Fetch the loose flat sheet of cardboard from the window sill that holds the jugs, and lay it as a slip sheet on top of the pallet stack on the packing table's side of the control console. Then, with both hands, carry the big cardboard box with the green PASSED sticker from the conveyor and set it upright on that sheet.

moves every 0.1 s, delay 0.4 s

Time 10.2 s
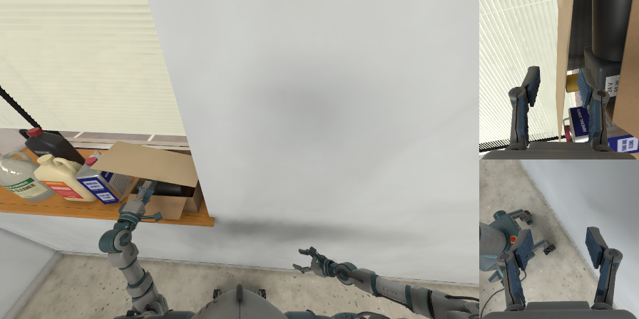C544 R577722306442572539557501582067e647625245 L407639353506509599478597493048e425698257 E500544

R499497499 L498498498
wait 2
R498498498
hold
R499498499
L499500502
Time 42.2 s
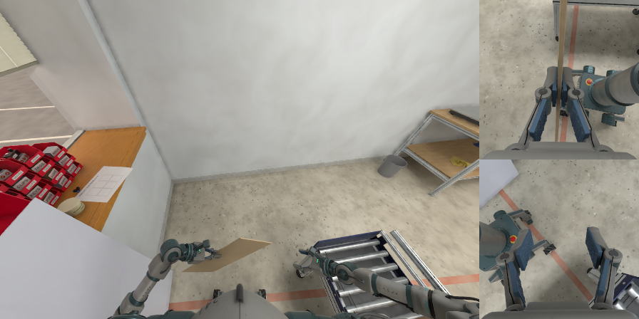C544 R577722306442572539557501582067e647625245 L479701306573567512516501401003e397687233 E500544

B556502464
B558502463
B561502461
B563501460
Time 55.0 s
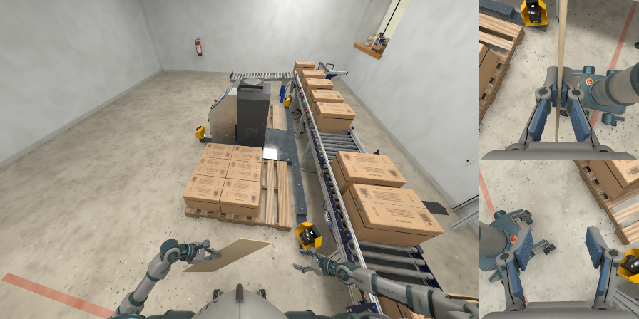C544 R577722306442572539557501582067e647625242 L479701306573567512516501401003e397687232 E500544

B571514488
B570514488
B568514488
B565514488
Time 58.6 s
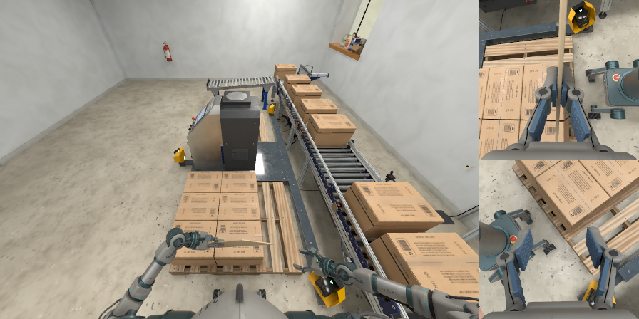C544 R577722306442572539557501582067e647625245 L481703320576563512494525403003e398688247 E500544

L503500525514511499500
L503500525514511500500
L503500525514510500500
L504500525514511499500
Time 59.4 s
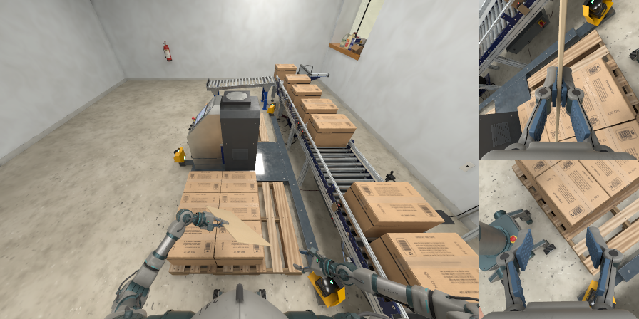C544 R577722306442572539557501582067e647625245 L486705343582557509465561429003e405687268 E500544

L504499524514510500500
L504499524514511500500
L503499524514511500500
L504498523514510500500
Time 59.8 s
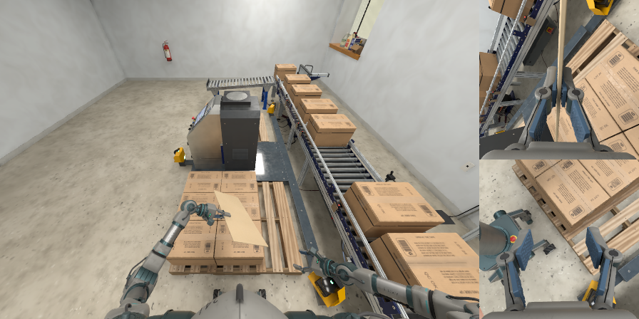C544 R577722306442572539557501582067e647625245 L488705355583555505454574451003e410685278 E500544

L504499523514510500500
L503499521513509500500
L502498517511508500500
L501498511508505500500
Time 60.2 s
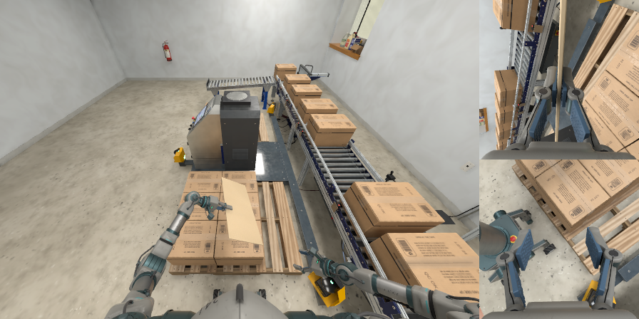C544 R577722305442572539557501582067e647625244 L490706366585553502449582475003e416681288 E500544

L500498505504502500500
hold
L499498499501500500500
hold
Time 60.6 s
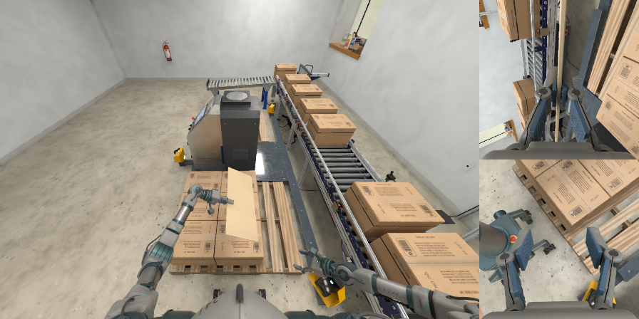C544 R577722305442572539557501582067e646625244 L492706375585553499447585497003e423676297 E500544

hold
R498499499 L499500498
R498503499e500506501 L499503498e501502502
R498508499e500511500 L498507499e498506503
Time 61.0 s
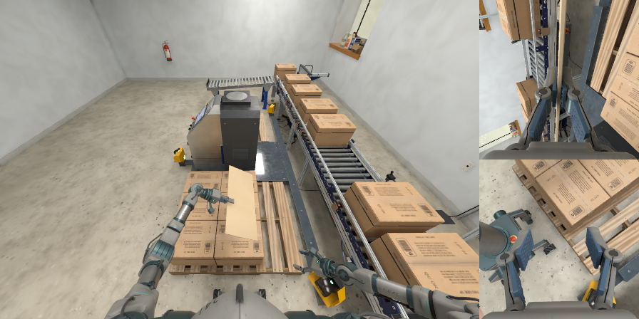C544 R577722305442572539557501582067e646625244 L492706376585553500447585500003e424675299 E500544

R498512499e500516500 L498512499e496510504
R499515499e500519500 L499516499e496514504
R499520499e500523500 L499519499e498516504
R498523499e499526501 L499523499e499517503
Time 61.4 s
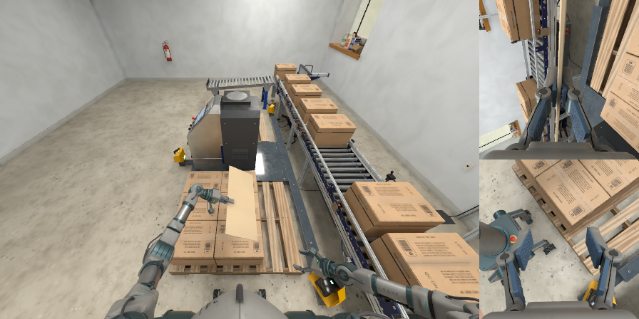C544 R577722305442572539557501582067e646625244 L492706375585553500447585500003e424675299 E500544

R498523499e499525501 L499523499e499517503
R499520499e500522501 L499519499e499518503
R499519499e500522501 L499519498e499518502
R499518499e500521500 L499518498e500517502
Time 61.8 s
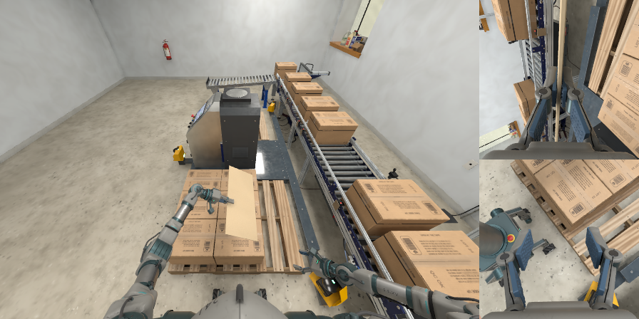C544 R577723305442572539557501582067e646624244 L492707375585553500447585500003e421673299 E500544

R499517499e500520500 L499517499e500516503
R499516499e500519501 L499516499e500517503
R499516499e500519501 L499516499e499518503
R499518499e500521501 L499518499500500500500e499518503
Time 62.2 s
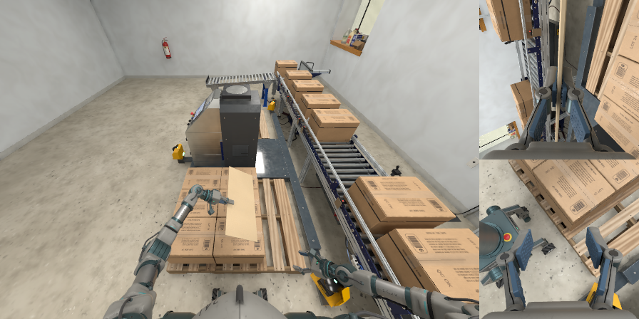C544 R577724304442572539557501582067e646626244 L492708375585553500447585500003e420672299 E500544

R498519499e500521501 L499519499e499519503
R498519499e500522501 L499520499e499520502
R499520499e500522501 L499520498e499520502
R499519498e500521501 L499518498e499519502
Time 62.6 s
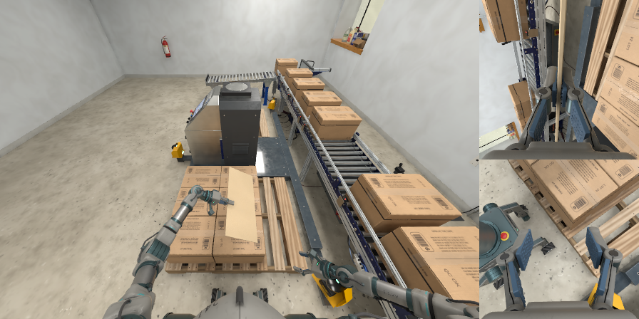C544 R577724303442572539557501582067e646625243 L492708374585553500447585500003e419671298 E500544

R499518499e500521501 L499518499e500519502
R499517499e500520501 L499518499e499519503
R498519499e500521502 L499520499e499520503
R498519499e500521502 L499519499e499520503
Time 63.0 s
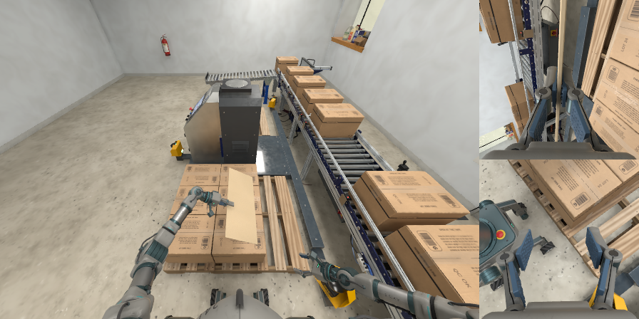C544 R577724301442572539557501582067e646625241 L492708372585553500447585500003e418671297 E500544

R499518499e500520502 L499517499e498519503
R499517499e500519502 L499517499e498519503
R498518499e500521502 L499519499e499520503
R498519499e500521502 L500519499e498520503
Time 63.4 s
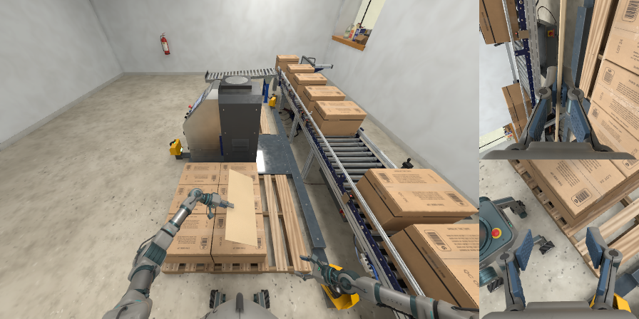C544 R577724299442572539557501582067e646625239 L492709369585553500447585500003e417671295 E500544

R499518499e500520503 L500517499e497519503
R499516499e500518503 L499514499e496518503
R499511500e501514503 L498510499e495517504
R499506500 L499506499e496511504
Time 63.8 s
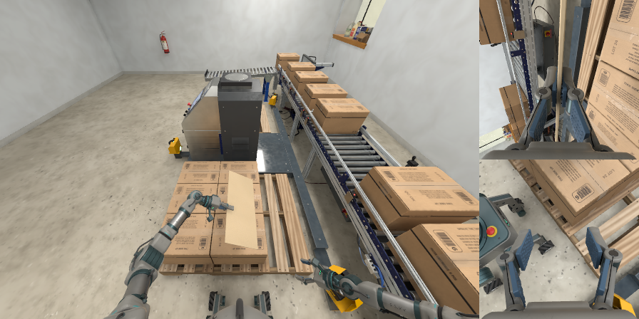C544 R577724295442572539557501582067e647624236 L492708365585553500447585500003e415671292 E500544

Le499503503
hold
hold
hold
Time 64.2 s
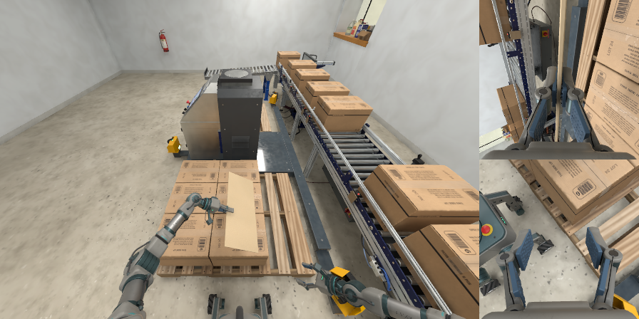C544 R577722290442572539557501582067e647623232 L492706360585553500447585500003e413670288 E500544

hold
hold
R499501499 L499501499
R499505499e500508501 L499506499e500505502
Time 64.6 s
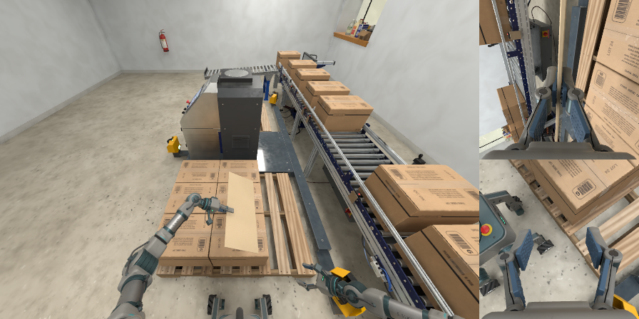C544 R577722290442572539557501582067e647623232 L492706360585553500447585500003e412670288 E500544

R498511499e500513502 L499511498e498511503
R498515499e500516503 L499516499e497516503
R499518499e500519504 L500519499e498519504
R499522499499500500500e500522504 L500523498499500499500e499522503
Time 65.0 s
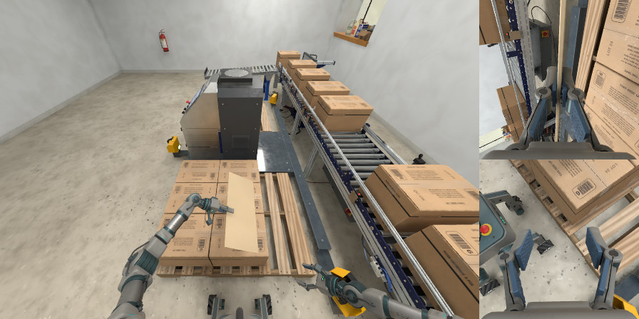C544 R577722290442572539557501582067e647623232 L492706360585553500447585500003e412670288 E500544

R499524499e500525505 L499524499e499522503
R499522499e500522505 L499522499500500500500e498522503
R499520498e500521505 L499521499e498523503
R499519499e500520505 L499520499e498523503
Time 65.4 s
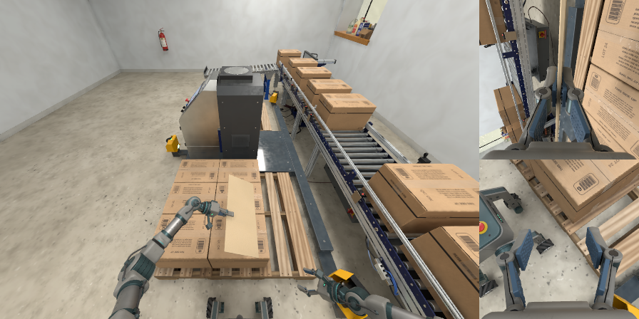C544 R577723284442572539557501582067e647622228 L492707355585553499447585500003e411669284 E500544

R499520499e500520506 L499520499e498523503
R499520499e500520506 L500520499e498523503
R499519499e500519507 L500519499e498523503
R499519499e500519507 L499519499e497522503
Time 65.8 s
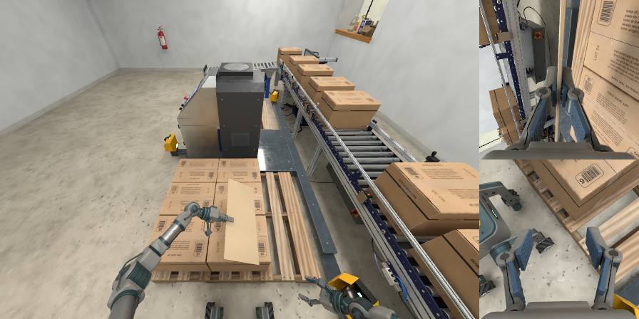C544 R576723277442572538557502582067e647621223 L492708347585553499447585499003e409669277 E500544

R499519498e500518508 L499519499e497522504
R499519499500500500500e500519508 L499519499e498524504
R499520499e500519509 L499520499e498524503
R499520499e500520509 L499520499499500499500e498524504
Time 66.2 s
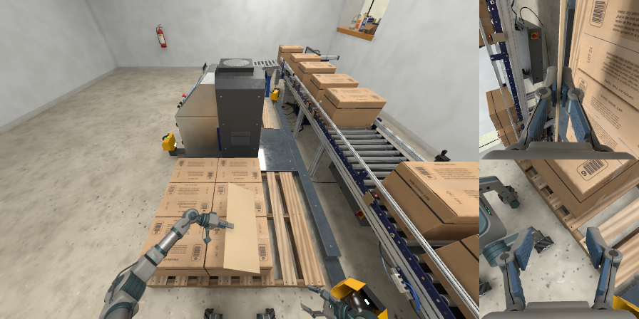C544 R576723268442572538557502582067e647619217 L492708338585553499447585499003e407669269 E500544

R499520499e500520509 L500520499e498524504
R499519500e500519510 L500519499e497524504
R499520499e500520510 L499520499e497524503
R499521499e500521509 L499520499e498524503
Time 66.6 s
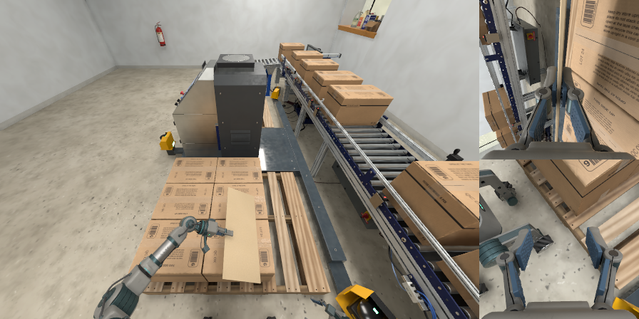C544 R576721257442572538557502582067e647616210 L492706328585553499447585499003e405668260 E500544

R499519499e500519509 L500518499e498523503
R499517500e500517509 L500516499501500500500e497522504
R499518500e500519509 L499518499e498523504
R499518500e500519509 L499518499e498523504
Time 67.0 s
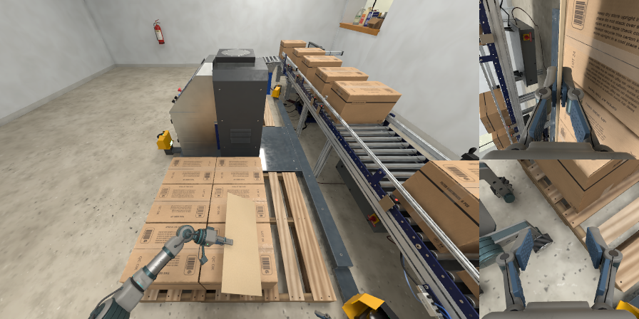C544 R576719246442572538557503582067e647612202 L492704317585553499447585498003e403667250 E500544

R499516500e500517510 L500515500e498522505
R499513500501500500500e500514511 L500511501e497521506
R500509501e500510510 L500507500501500500500e497517505
R500504501e500506506 L499502500e499509503
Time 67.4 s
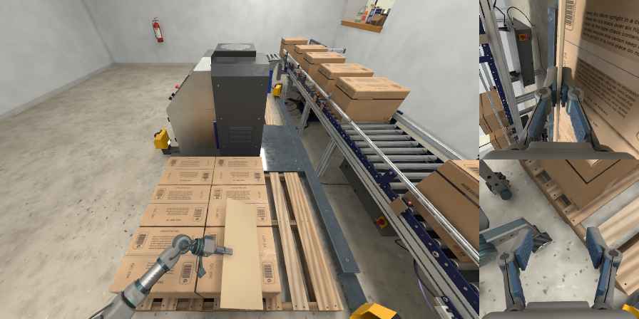C544 R576716235442572538557502582067e647608196 L492701306585553499447585499003e401665240 E500544

R499499500501500500500 L499497500501500499500e501502502
Le502500502
hold
L500501499500500500500
